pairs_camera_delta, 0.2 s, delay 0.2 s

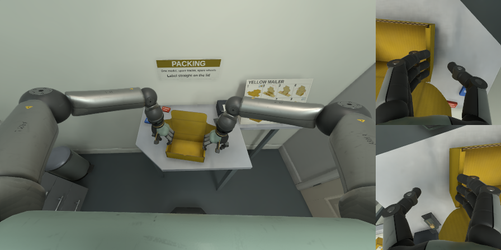R 144 119 756, -9 58 81, -98 -18 2, 70, tips 0 -44 145, 23 43 146, 0 44 147, -23 43 147. L -133 81 777, 6 59 80, -99 -9 14, 35, tips 0 28 145, 23 -24 146, 0 -25 146, -23 -25 146. Base. Head 1 53. Camera 1563, 0 -60 -80

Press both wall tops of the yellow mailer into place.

R: position x=+2 y=+9 z=+8 rotation rx=+0.0 ry=+2.2 rz=-1.2 grip=-1 thumb thumb_x=+0 thumb_y=+0 thumb_z=+0 index index_x=+0 index_y=+0 index_z=+2 middle middle_x=+0 middle_y=-2 middle_z=+1 ring ring_x=+0 ring_y=+1 ring_z=+0 | L: position x=-4 y=+8 z=+14 rotation rx=-0.1 ry=+0.0 rz=+0.1 grip=+1 thumb thumb_x=+0 thumb_y=+0 thumb_z=+0 index index_x=+0 index_y=-2 index_z=+0 middle middle_x=+0 middle_y=-1 middle_z=+0 ring ring_x=+0 ring_y=+0 ring_z=+0 | base forward=+0 left=+0 turn_left=+0.0
